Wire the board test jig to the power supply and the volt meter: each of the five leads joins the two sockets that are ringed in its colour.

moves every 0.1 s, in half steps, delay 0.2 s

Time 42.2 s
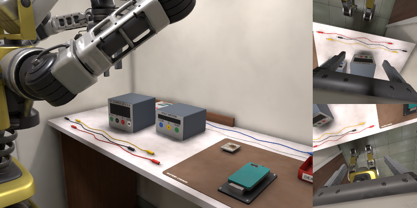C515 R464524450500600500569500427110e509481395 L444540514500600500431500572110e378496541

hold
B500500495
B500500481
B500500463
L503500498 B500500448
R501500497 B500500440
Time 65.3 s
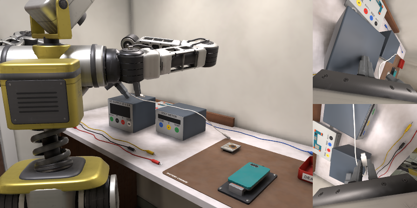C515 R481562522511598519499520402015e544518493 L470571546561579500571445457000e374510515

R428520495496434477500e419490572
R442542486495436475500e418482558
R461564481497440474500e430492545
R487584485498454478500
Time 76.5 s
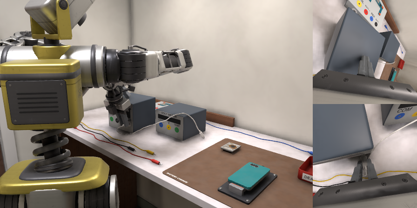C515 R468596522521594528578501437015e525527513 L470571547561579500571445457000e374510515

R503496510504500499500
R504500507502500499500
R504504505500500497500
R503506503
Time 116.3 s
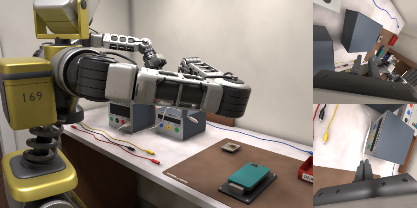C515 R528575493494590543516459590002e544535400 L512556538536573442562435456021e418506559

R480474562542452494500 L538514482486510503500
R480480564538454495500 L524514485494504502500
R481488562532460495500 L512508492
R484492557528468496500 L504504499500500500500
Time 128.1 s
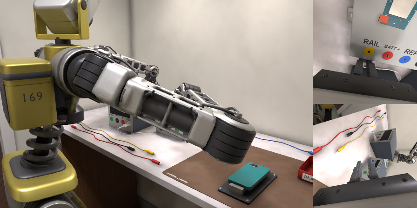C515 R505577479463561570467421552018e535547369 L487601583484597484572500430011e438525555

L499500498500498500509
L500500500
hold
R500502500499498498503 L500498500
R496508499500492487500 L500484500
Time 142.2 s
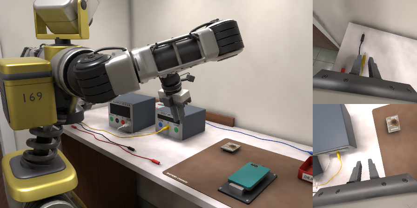C515 R523579485522595522571500429020e540504411 L405597563456579543569500572021e363526547

hold
hold
R499498498
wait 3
L499514504500496500500
L498528507500492500500
L499536504500492500500
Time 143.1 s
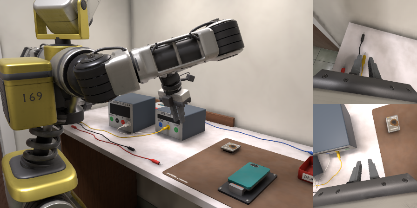C515 R523579485522595522571500429020e540504411 L405597563456579543569500572021e363526547

L500534500500494500500
L500528500
L500520500
L500510500
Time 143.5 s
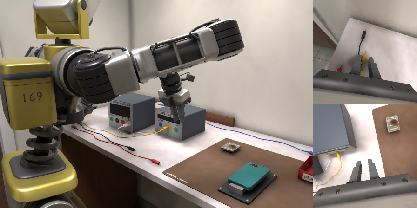C515 R523579485522595522571500429020e540504411 L405604564453579540565500576021e368526550

hold
L500506500499500498479
hold
hold
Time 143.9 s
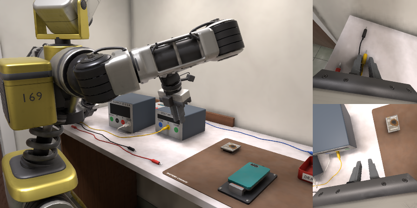C515 R523579485522595522571500429020e540504411 L405606564453578540565500576021e370526551

hold
hold
hold
hold
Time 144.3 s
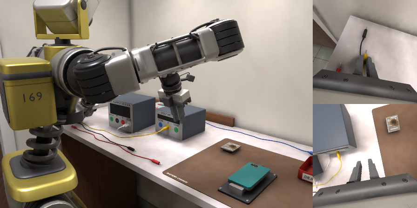C515 R523579485522595522571500429020e540504411 L405606564452578540565501576011e369526551

L509480501498500501500
L518452498496500501500
L538432489487500500500
L560424477478500497500
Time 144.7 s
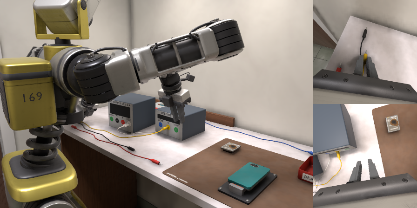C515 R523579485522595522571500429020e540504411 L406604564452578539565501576011e369526551

L580424469469498490500
L589428464461496484500
L583426454458496483500
L573420442459496485500
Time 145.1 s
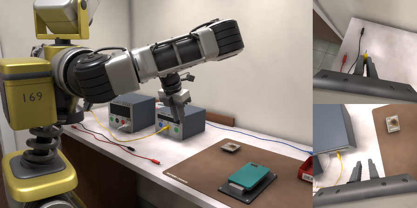C515 R523579485522595522571500429020e540504411 L418588559455585527565510576011e373524554

L557414433460494489500
L546412426461494491500
L542416420463494490500
L546422414467494490500
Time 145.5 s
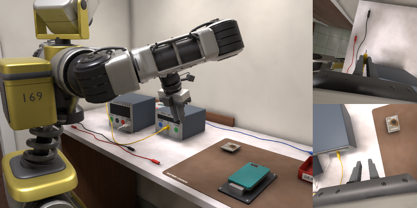C515 R523579485522595522571500429020e540504411 L434570547465594497564526572011e382519557

L557436410471492489500
L571454407473488488500
L582470407476484487500e560478508
L590484411479480484500e559478505
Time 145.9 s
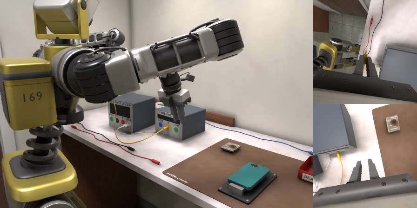C515 R523579485522595522571500429020e540504411 L445553529473593473564538567011e390514559

L602494424483474476500
L612500446484470472500
L614506494485466465500
L610512542487462458500
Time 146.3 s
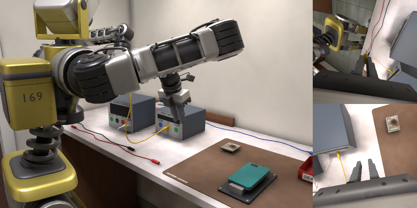C515 R523579485522595522571500429020e540504411 L465548510490590457560540570011e404510560

L591514578487460452500
L569516592486460450500
L538512565492474467500
L512506528500490487500
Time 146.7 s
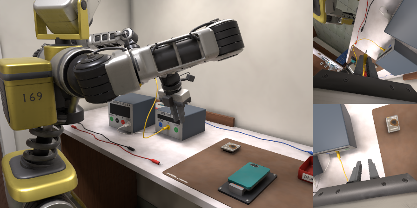C515 R523579485522595522571500429020e540504411 L487550516528582449551532580011e403514561

hold
hold
hold
hold
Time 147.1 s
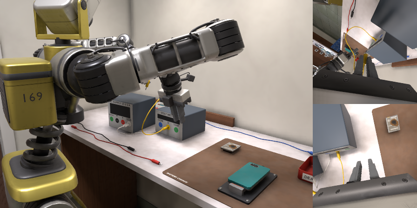C515 R523579485522595522571500429020e540504411 L492551524546574451546528585011e396518561

L500504500
hold
hold
hold
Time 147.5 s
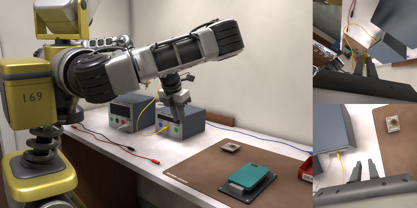C515 R523579485522595522571500429020e540504411 L492551524545575451546528585011e396518561

hold
hold
hold
hold
hold
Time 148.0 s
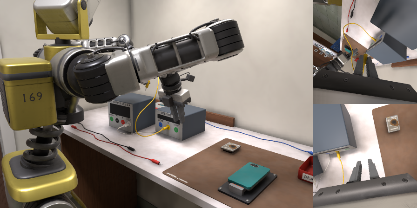C515 R523579485522595522571500429020e540504411 L492551524545575451546528585011e396518561

hold
hold
hold
hold
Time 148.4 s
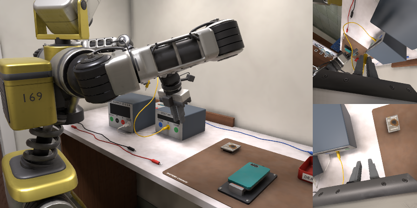C515 R523579485522595522571500429020e540504411 L492551524545575451546528585011e396518561

hold
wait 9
L485498531501498497500
L471498563502496493500
L464500589505492490500
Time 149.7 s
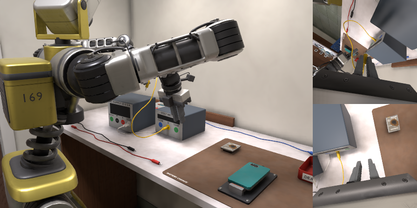C515 R523579485522595522571500429020e540504411 L492551525546575451546527585011e396518561

L468502607508490487500
L482506617509488484500
L496512620510486481500
L508522620510484481500
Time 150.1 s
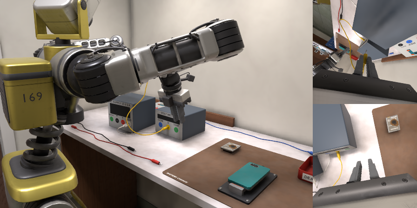C515 R523579485522595522571500429020e540504411 L485551546555572458542520589011e385521558

L519530619510486481500e511504502
L525538614511486483500e528504507
L529550606509488484500e536512511
L529566587508490487500e540516511
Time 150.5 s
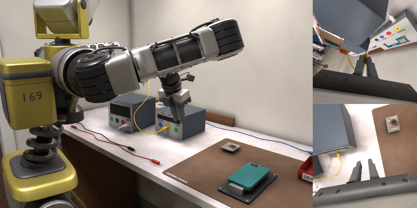C515 R523579485522595522571500429020e540503411 L487556572569566469535508593011e384522558

L526580567506492492500e543526508
L517582541e539526508
L509578518e529526505
L505562507
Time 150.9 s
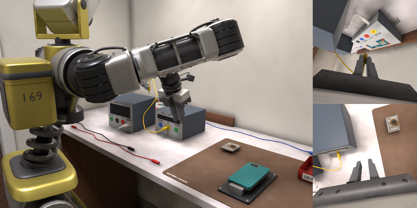C515 R523579485522595522571500429020e540503411 L492571590575561477529501596011e392526560

L503548501
L502526499
hold
hold
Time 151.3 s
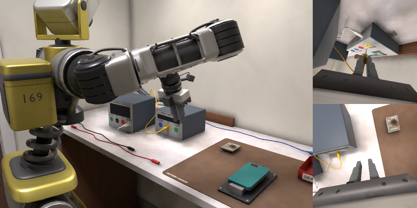C515 R523579485522595522571500429020e540504411 L493584591575562477529500596011e397531561

hold
L500500500
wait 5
L500498500
hold
hold
hold
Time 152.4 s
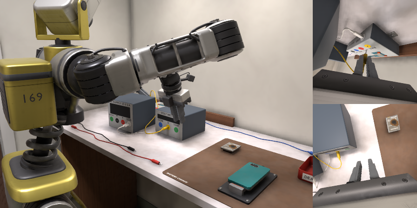C515 R523579485522595522571500429020e540504411 L493584591575562477529500596011e397531561

L503510501
L503520503502500499500
L503518501
L501512502
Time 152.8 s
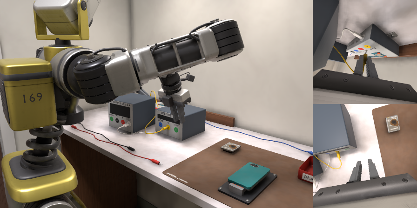C515 R523579485522595522571500429020e540504411 L494586591575562477529500596011e398532561

L500510500
L500510500
L500514500
L500518500
